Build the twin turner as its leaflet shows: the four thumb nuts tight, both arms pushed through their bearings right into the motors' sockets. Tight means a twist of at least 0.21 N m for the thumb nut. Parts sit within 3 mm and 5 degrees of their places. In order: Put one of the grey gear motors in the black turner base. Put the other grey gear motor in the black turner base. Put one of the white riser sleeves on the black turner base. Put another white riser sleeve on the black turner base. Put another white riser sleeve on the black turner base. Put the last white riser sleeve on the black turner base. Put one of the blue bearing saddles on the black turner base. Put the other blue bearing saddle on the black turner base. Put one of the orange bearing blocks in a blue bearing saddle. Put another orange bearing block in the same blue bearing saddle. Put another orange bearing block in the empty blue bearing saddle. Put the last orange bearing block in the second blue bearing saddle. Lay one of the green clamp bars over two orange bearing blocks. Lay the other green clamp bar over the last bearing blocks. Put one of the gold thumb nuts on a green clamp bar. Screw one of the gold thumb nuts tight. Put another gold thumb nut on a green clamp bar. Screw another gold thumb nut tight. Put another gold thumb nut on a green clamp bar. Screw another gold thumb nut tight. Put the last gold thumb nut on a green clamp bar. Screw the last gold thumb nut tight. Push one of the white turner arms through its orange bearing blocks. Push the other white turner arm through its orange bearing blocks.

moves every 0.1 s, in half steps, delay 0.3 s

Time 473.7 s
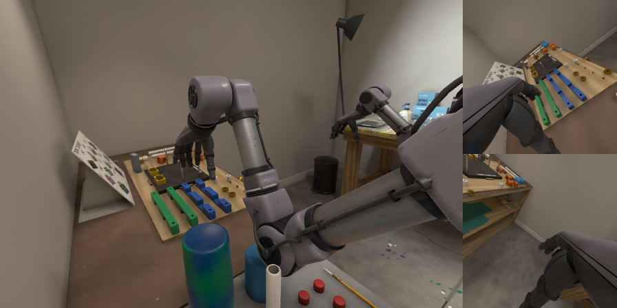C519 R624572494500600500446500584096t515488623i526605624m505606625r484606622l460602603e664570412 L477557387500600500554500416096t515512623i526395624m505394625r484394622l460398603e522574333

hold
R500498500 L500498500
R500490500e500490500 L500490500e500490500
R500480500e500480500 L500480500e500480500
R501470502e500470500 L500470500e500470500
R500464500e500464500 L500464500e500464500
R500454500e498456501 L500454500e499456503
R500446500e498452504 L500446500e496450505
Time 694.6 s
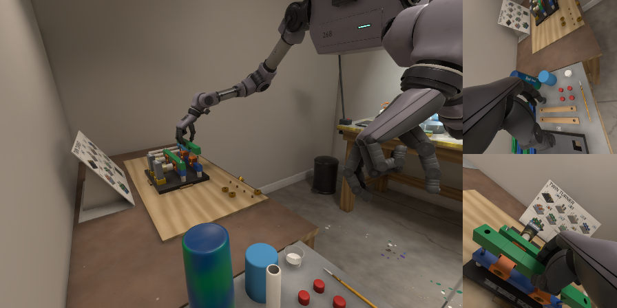C519 R440574515500600500416500446018t515530624i522563625m505563625r488542556l472539552e536506552 L560543324517592466587470461065t515493625i524414625m505413625r489460566l473463560e629526369

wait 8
R499498498
hold
hold
R500500500
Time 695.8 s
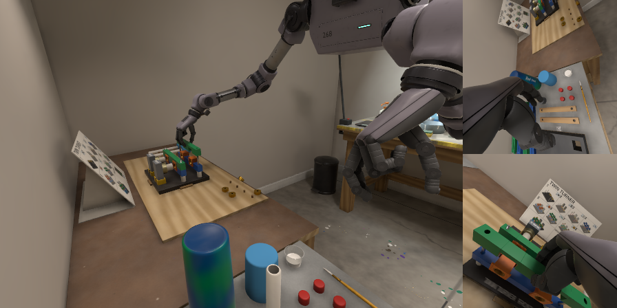C519 R440575515500600500416500446018t515530624i522563625m505563625r488542556l472539552e536507551 L560543324517592466587470461065t515493625i524414625m505413625r489460566l473463560e630526369

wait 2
R498504501498500501500
R498510501498498504500
R500510500
R502508499
R502504499
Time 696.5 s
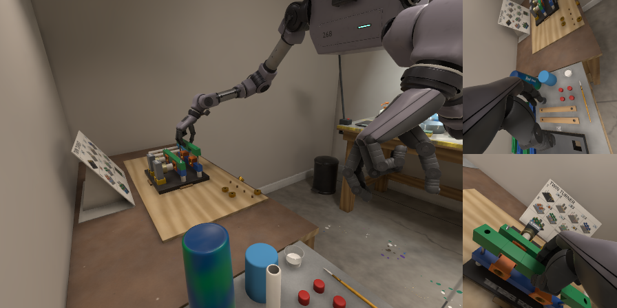C519 R440575515500600499416499446018t515530624i522563625m505563625r488542556l472539552e536507551 L560543324517592466587470461065t515493625i524414625m505413625r489460566l473463560e630526369

R501502502
R499502503
hold
R497500499
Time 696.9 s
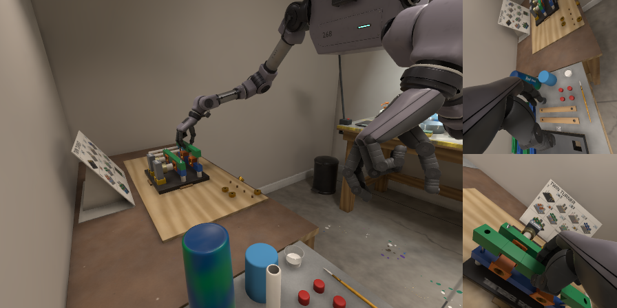C519 R440577515498600499416498445018t514530624i522563625m505563625r488542556l472539552e536508550 L560543324517592466587470461065t515493625i524414625m505413625r489460566l473463560e629526369

R499502498
R499504498
R500506500
hold
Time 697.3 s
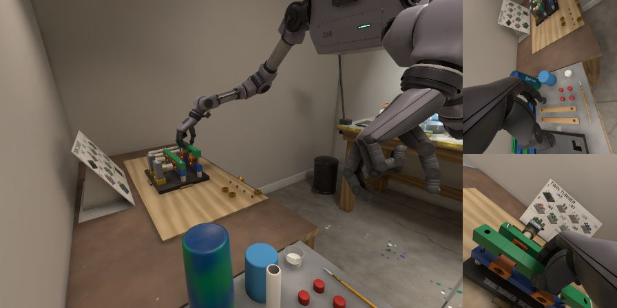C519 R440577515498600499416498445018t515530624i522563625m505563625r488542556l472539552e536508550 L560543324517592466587470461065t515493625i524414625m505413625r489460566l473463560e630526369

hold
Ri499484494r500501499l500501499
hold
hold
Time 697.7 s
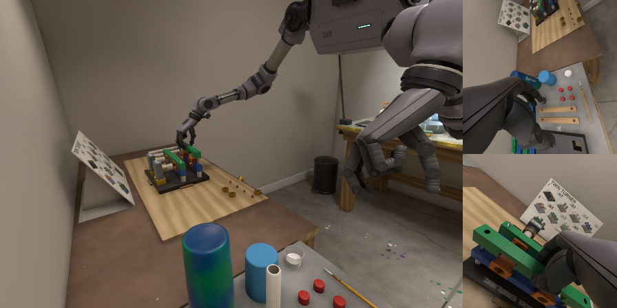C519 R440578515498600499416498445018t515530624i522563625m505563625r488542556l472539552e536509549 L560543324517592466587470461065t515493625i524414625m505413625r489460566l473463560e629526369

R501506502499500498500
R501512502
R502512499
R502508499
hold
R501504502
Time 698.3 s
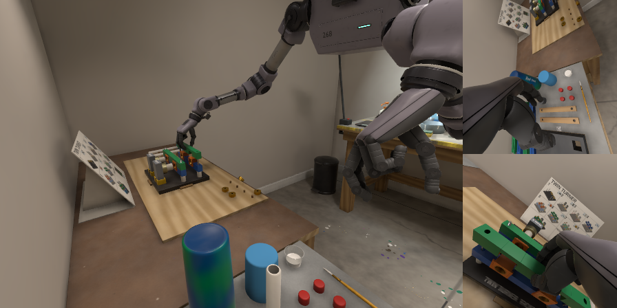C519 R440580515499600498416498445018t515530624i522563625m505563625r488543556l472540551e536509549 L560543324517592466587470461065t515493625i524414625m505413625r489460566l473463560e630526369

hold
R499504503
R498506501
R499506498
R501502497
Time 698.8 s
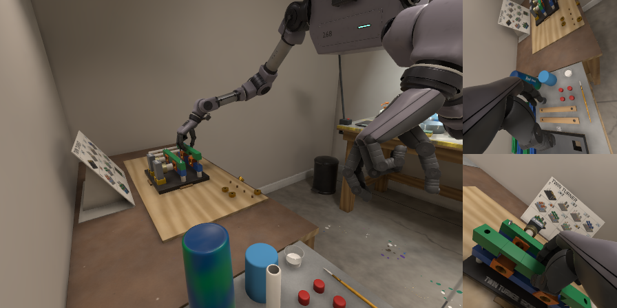C519 R440580515499600498416498445018t515530624i522563625m505563625r488543556l472540551e536510548 L560543324517592466587470461065t515493625i524414625m505413625r489460566l473463560e630526369

R500502500
R501502502
hold
hold
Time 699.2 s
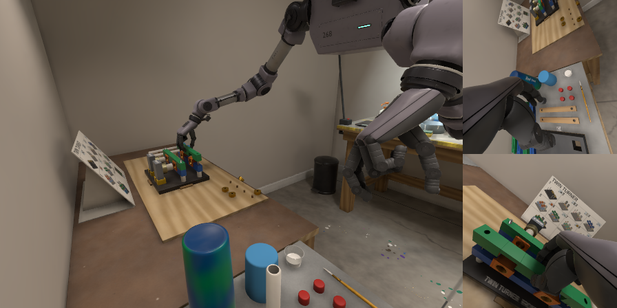C519 R440581515499600498416498445018t515530624i522563625m505563625r488543556l472540551e536510547 L560543324517592466587470461065t515493625i524414625m505413625r489460566l473463560e630526369

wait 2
R501500502
R499502503503502501500
R499504503
R501506502
R503504501
R503502498
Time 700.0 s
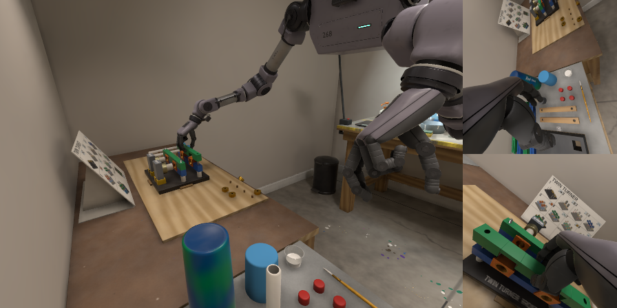C519 R440582516499600499416498446018t515530624i522563625m505563625r488543556l472540551e536511547 L560543324517592466587470461065t515493625i524414625m505413625r489460566l473463560e630526369

R503502498497500499500
R503502498
hold
R503502501
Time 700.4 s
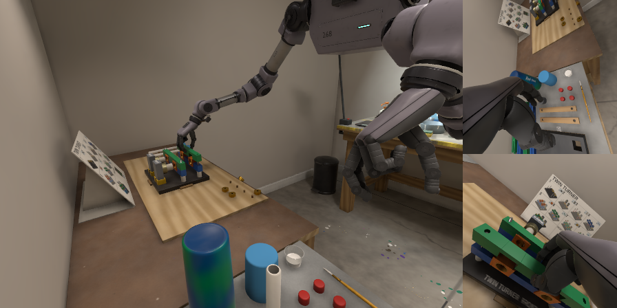C519 R440583515499600500416499446018t514530624i522563625m505563625r488543556l472540551e536511547 L560543324517592466587470461065t515493625i524414625m505413625r489460566l473463560e629526369

R500502500
R498502501
hold
hold
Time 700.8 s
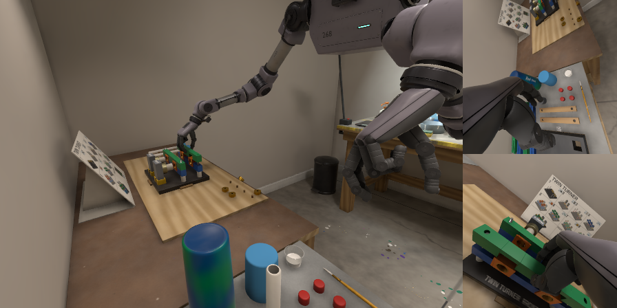C519 R440583515499600498416498446018t514530624i522563625m505563625r488543556l472540551e536511547 L560543324517592466587470461065t515493625i524414625m505413625r489460566l473463560e629526369

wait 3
R500510500
R500520500
R499522498
R500516500t503523492i499488496m500488495
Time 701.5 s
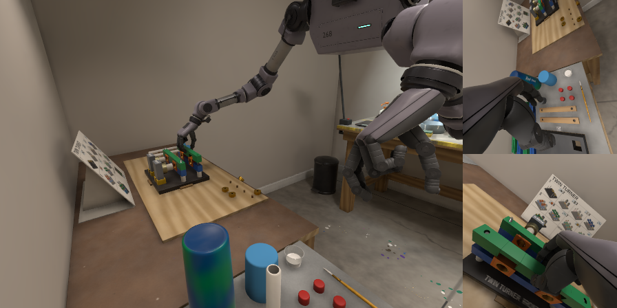C519 R440583515499600498416498446018t514530624i522563625m505563625r488543556l472540551e536511546 L560543324517592466587470461065t515493625i524414625m505413625r489460566l473463560e629526369

R500508500t501508498i500496499m500496499
R500500500t500499500i500501500m500501500
hold
Ri500501500m500501500
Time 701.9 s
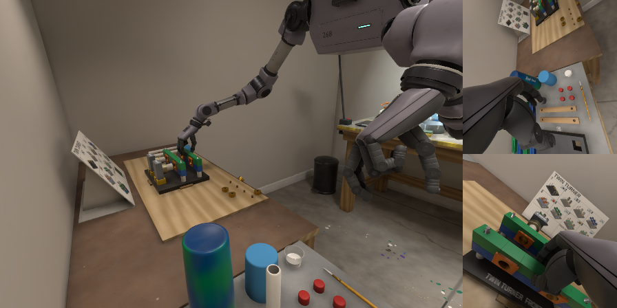C519 R440587515499600498416498446018t514530624i522563625m505563625r488543556l472540551e536513543 L560543324517592466587470461065t515493625i524414625m505413625r489460566l473463560e629526369

Rt500500499i500501500m500501500
Rt500498500i500503500m500503500
Rt500495500i500505500m500506500r500499503l500499502
Rm500504500r500497506l500499504
Rt501497500i500502500r500497507l500499504
R500482500t501500500r500499506l500499505
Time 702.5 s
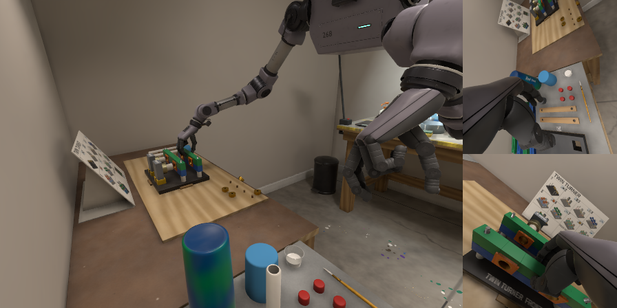C519 R440587515499600498416498446023t514528624i522566625m505566626r488543556l472540551e536513543 L560543324517592466587470461065t515493625i524414625m505413625r489460566l473463560e630526369

R502452499t501500500r500500504l500499504
R517442486502492499500t500496500i500504500m500504499r500500503l500499504
R544454465500482500500i500505500
R567476446500474500500m500504500
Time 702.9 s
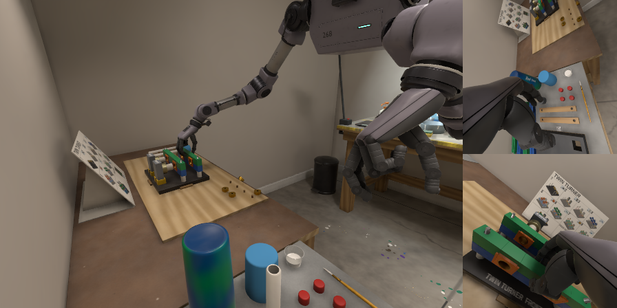C519 R440586515499600498416498446032t515523624i523570625m505570626r489540563l473539555e536513544 L560543324517592466587470461065t515493625i524414625m505413625r489460566l473463560e629526369

R579492438500472500500
R581498435499470498500
R584502435499468498500
R584502435499468498500
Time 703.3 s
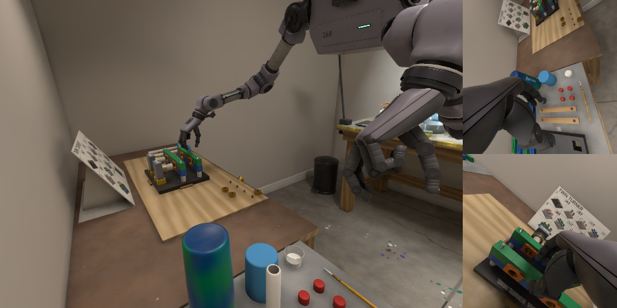C519 R446577510499600499421498439038t515520624i523574625m505574625r489540566l473538559e540508553 L560543324517593466587470461065t515493625i524414625m505413625r489460566l473463560e630526369

R584502432499468498500
R586502431499468498500
R583500433500468500500
R584500432500468500500
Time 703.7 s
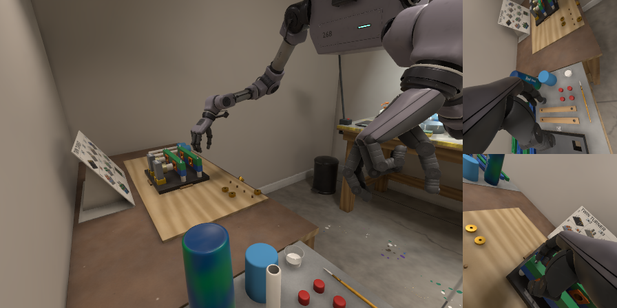C519 R465576495499600499438499422040t515520624i523575625m505575625r489540566l473538559e549510554 L560543324517592466587470461065t515493625i524414625m505413625r489460566l473463560e629526369

R583502433501468497500
R581502435501468497500
R582500432499468498500
R583502433500470500500
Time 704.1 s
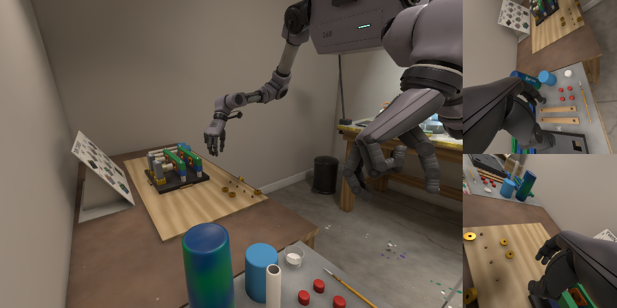C519 R481576483499600499455499411040t515519624i523575625m505575625r489540566l473538559e559517548 L560543324517592466587470461065t515493625i524414625m505413625r489460566l473463560e629526369

R583504433500468500500
R580512436501466497500
R573524440501464497500
R563544450502466499500
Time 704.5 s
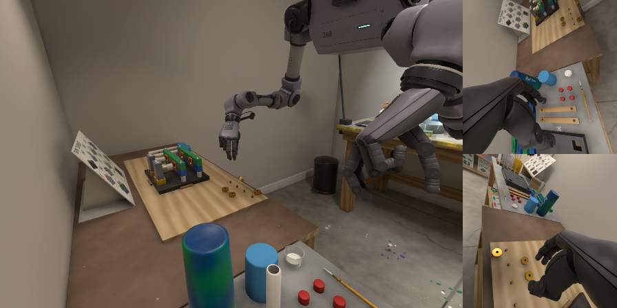C519 R500577467499600499479499402040t515519624i523575625m505575625r489540566l473538559e572526534 L560543324517592466587470461065t515493625i524414625m505413625r489460566l473463560e629526369

R553564457500468500500
R536572471500474500500
R519572485500480500500
R508558494502486499500
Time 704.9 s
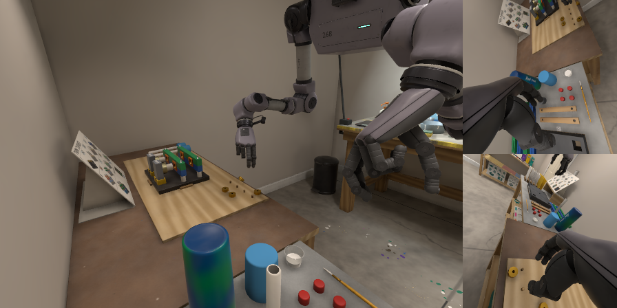C519 R514580456500600500501500400040t515519624i523575625m505575625r489540566l473538559e584531514 L560543324517592466587470461065t515493625i524414625m505413625r489460566l473463560e629526369

R502542499500490500500
R500522500
hold
hold
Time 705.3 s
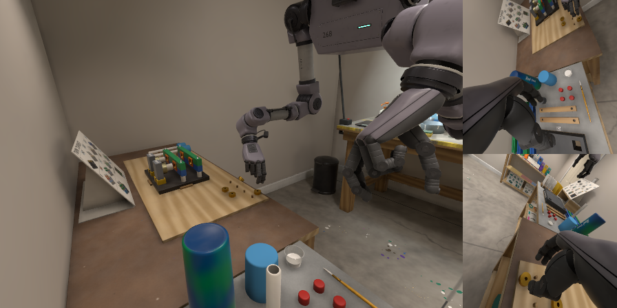C519 R521597451500600500520500402040t515519624i523575625m505575625r489540566l473538559e585532506 L560543324517592466587470461065t515493625i524414625m505413625r489460566l473463560e629526369

hold
hold
R498520501502500499500
R496538501t500501500i500498500m500498500
R497544499t500505500i500495500m500495500
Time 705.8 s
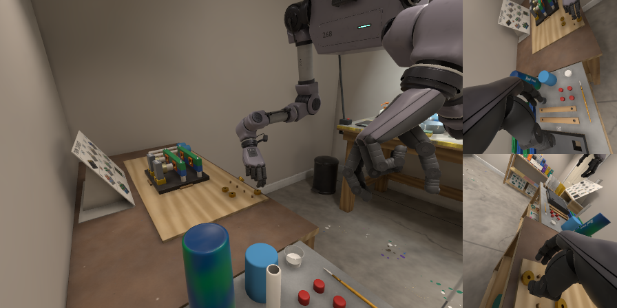C519 R521599450500600500522500402040t515519624i523575625m505575625r489540566l473538559e584533506 L560543324517592466587470461065t515493625i524414625m505413625r489460566l473463560e630526369

R498538501t500508500i499492500m500491500
R500530500t500510500i499490500m500490500
R500520500t500503501i500495500m500495500
R500512500t500498500i500499500m500499500
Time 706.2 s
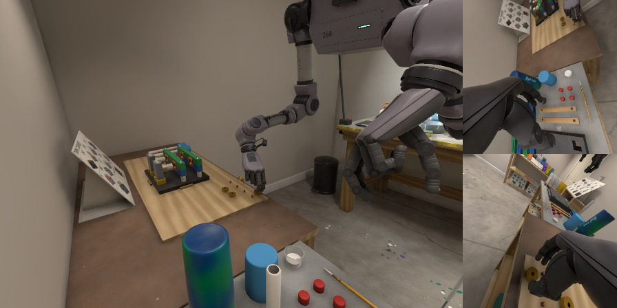C519 R521606451500600500522500402037t515521624i523573625m505573625r489540566l473538559e581533505 L560543324517592466587470461065t515493625i524414625m505413625r489460566l473463560e630526369

Rt501511497i500495498m500496498r500500499l500500499
Rt503524492i499489496m500490495r500500497l500500497
Rt503530489i499485495m500486494
R499494498i499485495m500486494r500500497l500500498
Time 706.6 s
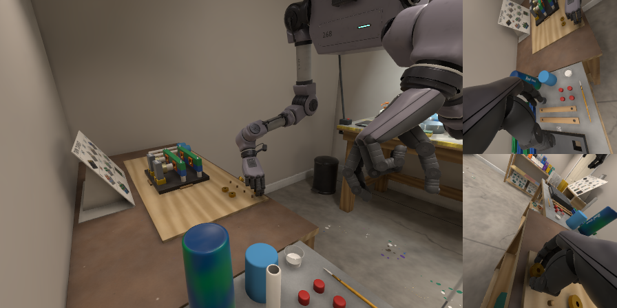C519 R521610451500600500522500402025t515525625i522566626m505565626r489540566l473538559e580533504 L560543324517592466587470461065t515493625i524414625m505413625r489460566l473463560e630526369

R494470502t504529489i499483495m500485494r500500497l500500498
R485446510500496500500l500500498
R463440528500486500500t504528490r500500497l500500498
R442448542500476500500t504526491i499486495m500488495l500501498
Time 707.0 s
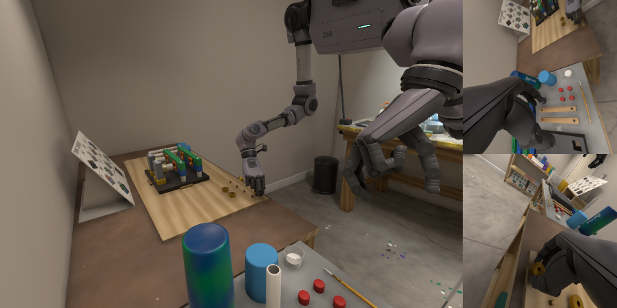C519 R521610451500600500522500402020t514529624i522565625m505564624r489540563l473538557e580533505 L560543324517592466587470461065t515493625i524414625m505413625r489460566l473463560e630526369

R426452551499470498500t503523492i499487496m500490496r500501497l500501498
R421454554499468498500t503521493i499489496m500491496l500501498
R420454557500468500500t503520494i499489497m500491497r500501498l500501498
R419454558500470500500t503518494i499490497m500492497r500501499
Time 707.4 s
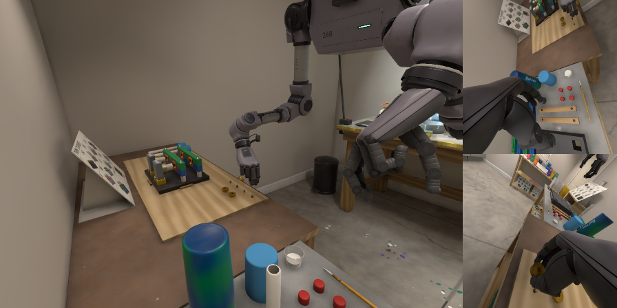C519 R514599456500600500531500405020t514528624i522564625m505563625r489540559l473538554e574533511 L560543324517592466587470461065t515493625i524414625m505413625r489460566l473463560e630526369

R417452559502470499500t503518495r500501499l500501499
R418454557502470499500t502517495i499490497r500501499
R419454555500470500500r500501499
R424456555500472500500t502518495
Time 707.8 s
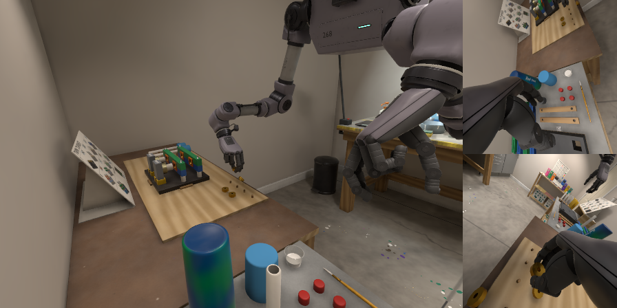C519 R499591466500600500549500413021t514528624i522565625m505563625r488541557l472539552e553529521 L560543324517592466587470461065t515493625i524414625m505413625r489460566l473463560e630526369

R430460550500476500500
R443466541500480500500t503519494i499489496m500491496
R462476529502486499500
R475486517502490499500
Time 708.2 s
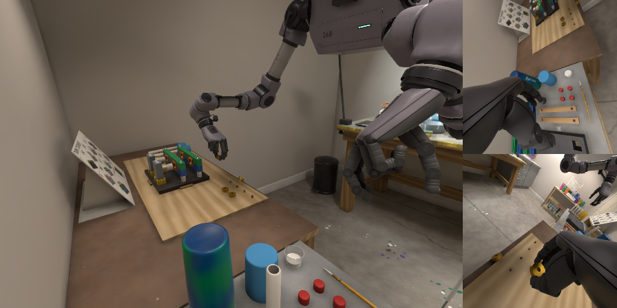C519 R480580480500600500569500428021t515528624i522565625m505563625r488543556l472540551e534522524 L560543324517592466587470461065t515493625i524414625m505413625r489460566l473463560e630526369

R486494507t502521493
R495498503t502523492i499488496m500490496
Ri499487496
Rt503523492
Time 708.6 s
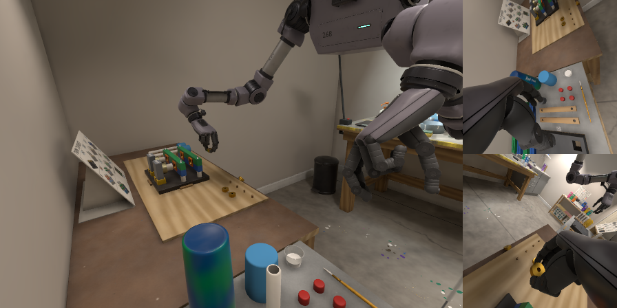C519 R471574486500600500576500435021t515528624i522565625m505563625r488543556l472540551e525518523 L560543324517592466587470461065t515493625i524414625m505413625r489460566l473463560e630526369

hold
B503494500
Rt503522493 B507485500
B512473500
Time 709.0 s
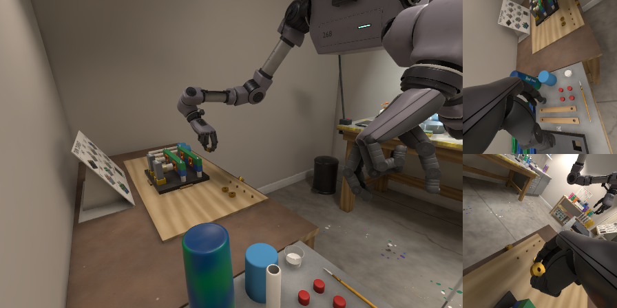C519 R470574487500600500577500437020t514528624i522565625m505563625r488543556l472540551e525517523 L560543324517592466587470461065t515493625i524414625m505413625r489460566l473463560e630526369

B516462501
R498498501t503520493i499488496m500491496 B519453501
B522446501
B524442500
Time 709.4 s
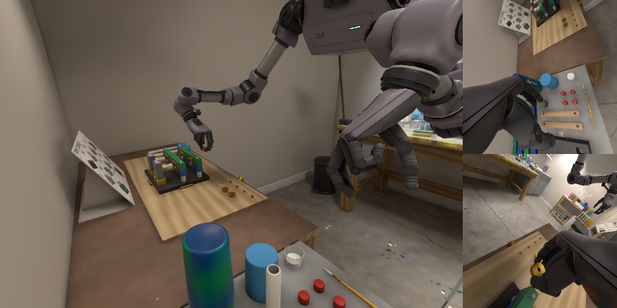C519 R464574491500600500577500436020t514528624i522565625m505563625r488543556l472540551e520517526 L553543328517592466587470461065t515493625i524414625m505413625r489460566l473463560e624526372

B526440501
Rt503522493m500490496 B527438501
B526440501
B524443500
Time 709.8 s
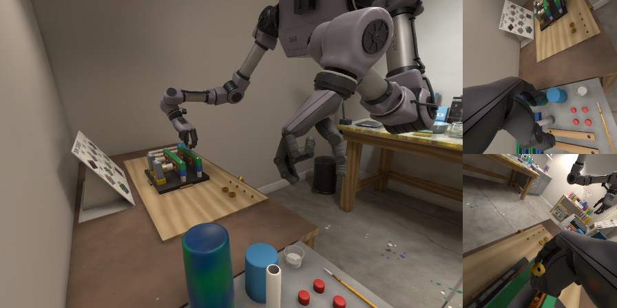C519 R443574505500600500577500437021t514528624i522565625m505563625r488543556l472540551e500517539 L533543342517592466587470461065t515493625i524414625m505413625r489460566l473463560e605526386

B521449500
B518456501
B515465501
B510476500
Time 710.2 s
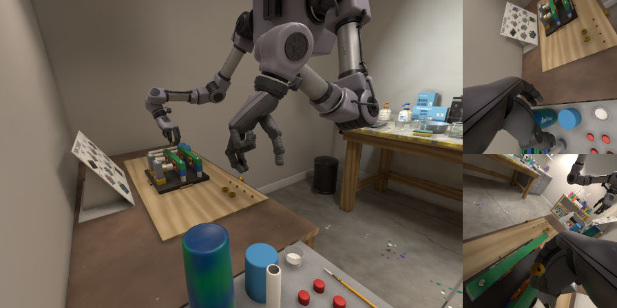C519 R422574519500600500577500437021t514528624i522565625m505563625r488543556l472540551e477517554 L513543356517593466587470461065t515493625i524414625m505413625r489460566l473463560e582526401

B505487500
hold
hold
hold
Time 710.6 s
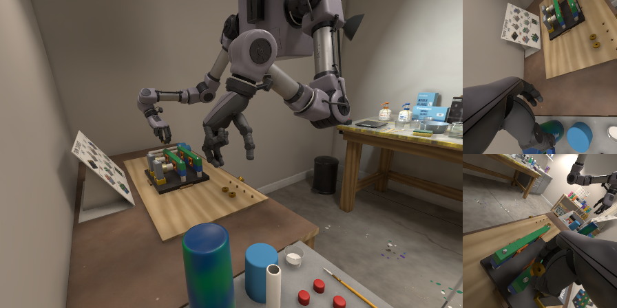C519 R408574528500600500578500437021t514528624i522565625m505563625r488543556l472540551e463517564 L499543366517592466587470461065t515493625i524414625m505413625r489460566l473463560e569526411

hold
hold
hold
R498510504
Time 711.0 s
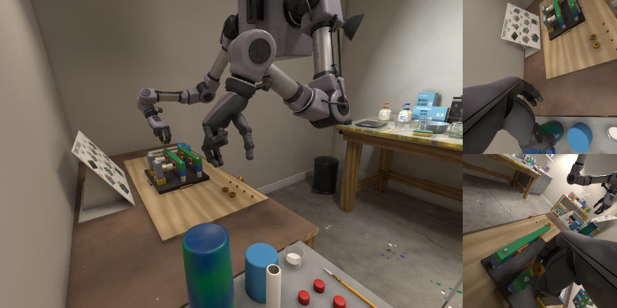C519 R408574528500600500578500437021t514528624i522565625m505563625r488543556l472540551e462517564 L499543366517592466587470461065t515493625i524414625m505413625r489460566l473463560e568526412

R497520507
R497520507
R496512505
R497506502
hold
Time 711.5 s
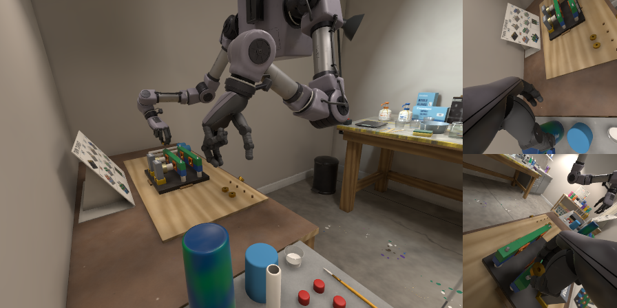C519 R408575529500600500578500437021t514528624i522565625m505563625r488543556l472540551e462518564 L499543366517592466587470461065t515493625i524414625m505413625r489460566l473463560e568526412

hold
hold
hold
hold
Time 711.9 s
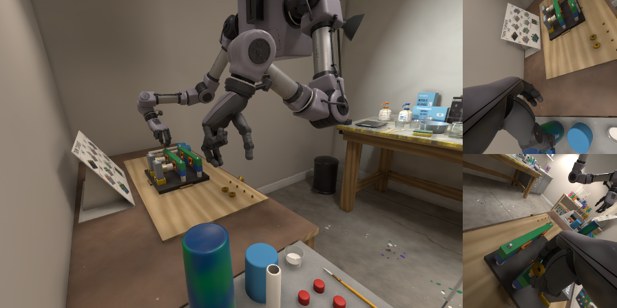C519 R407578530500600500578500437021t514528624i522565625m505563625r488543556l472540551e462518563 L499543366517592466587470461065t515493625i524414625m505413625r489460566l473463560e568526412

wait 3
R500504500500502500500
R498510501
R498512501
R498510501
R500508500
R500508500
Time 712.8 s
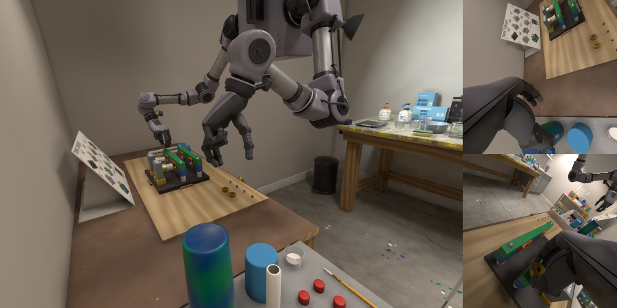C519 R407579530501600500577500436021t514528624i522565625m505563625r488543556l472540551e462518563 L499543366517592466587470461065t515493625i524414625m505413625r489460566l473463560e568526412

hold
hold
R500500500501500502500
hold
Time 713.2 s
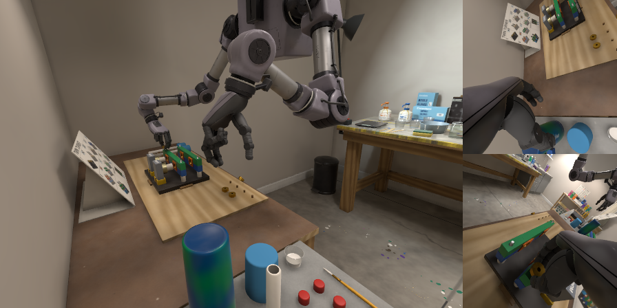C519 R407581530500600500577500436021t514528624i522565625m505563625r488543556l472540551e461518562 L499543366517592466587470461065t515493625i524414625m505413625r489460566l473463560e568526412

hold
hold
R500502500
R500506500
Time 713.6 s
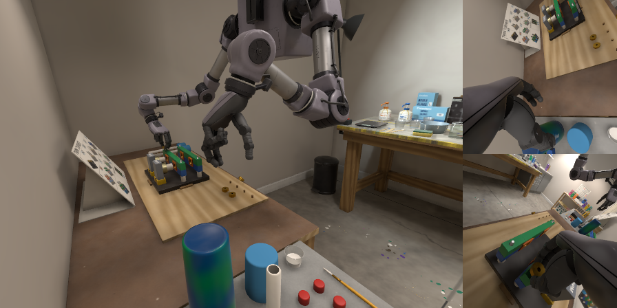C519 R407581530500600501577501436021t514528624i522565625m505563625r488543556l472540551e462518562 L499543366517592466587470461065t515493625i524414625m505413625r489460566l473463560e568526412

hold
hold
R501502502500544500500
R501502502500588500500
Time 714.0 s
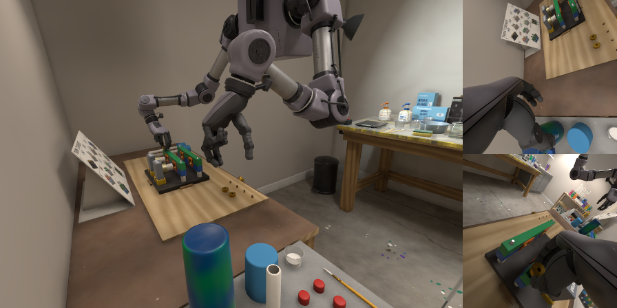C519 R407582530500600500577501436021t514528624i522565625m505563625r488543556l472540551e462518561 L499543366517592466587470461065t515493625i524414625m505413625r489460566l473463560e568526412

R502502503498608501500
R501502502498610501500
R501502502498610501500
R501502502498612501500
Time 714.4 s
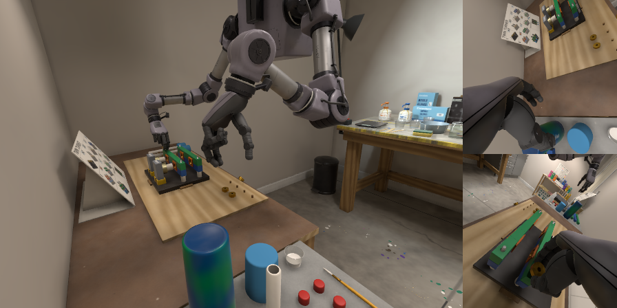C519 R407582530500600501546501411020t514528624i522565625m505563625r488543556l472540551e466518570 L498543366517593466587470461065t515493625i524414625m505413625r489460566l473463560e568526412

R503502501498608501500
R503502501498610501500
R503502501499608503500
R503502501499610503500
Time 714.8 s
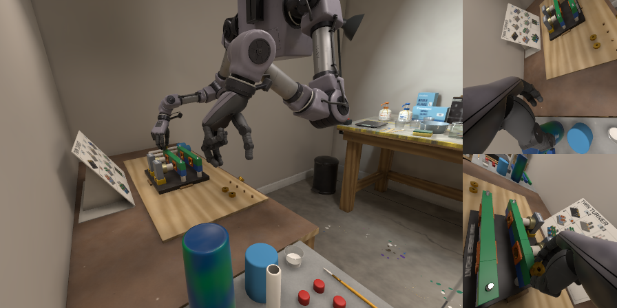C519 R407582530501600501469501405020t514529624i522565625m505563625r488543556l472540551e481515587 L498543366517593466587470461065t515493625i524414625m505413625r489460566l473463560e568526411

R503502501501608502500
R502502499501610502500
R502502499501608502500t505521493i499487496
R502502499503610501500
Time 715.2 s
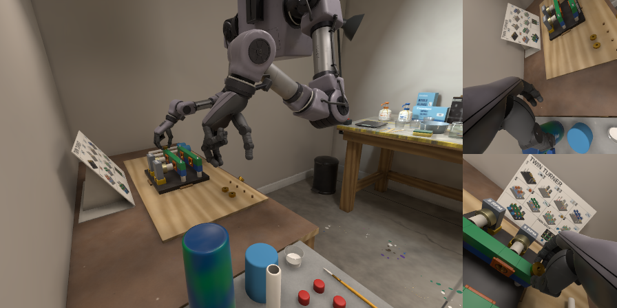C519 R407582530501600499411500455020t514529624i522565625m505563625r488543556l472540551e498523582 L498543366517592466587470461065t515493625i524414625m505413625r489460566l473463560e568526412

R502502499503610501500
R501502497503612501500
R501502497502610499500
R501502497502610499500
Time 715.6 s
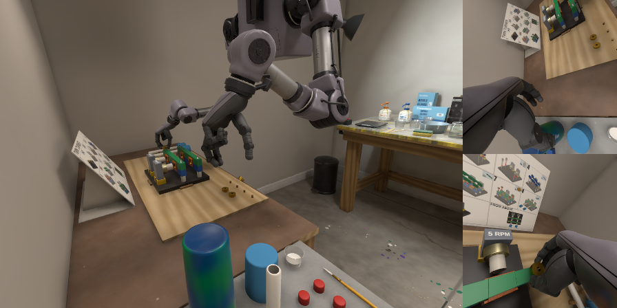C519 R407582530500600499405500531020t516528624i522565625m505562625r488543556l472540551e505532561 L499543366517592466587470461065t515493625i524414625m505413625r489460566l473463560e568526412

R501502497502608499500t502522493m500492497
R499500498502606499500t501516495i499490497m500494497
R499500498502582499500t501506499i500497499m500498499
R500500500502552499500t501500500i500501500m500499500
